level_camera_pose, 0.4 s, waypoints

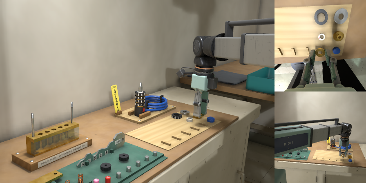R 235 359 1070, 0 100 0, 65 0 76, 31. Base. Camera 412, 1 27 96, 100 -4 0
R559590518500600500565500576031 B500500500

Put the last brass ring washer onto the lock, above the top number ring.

R524568527500600500562500579023
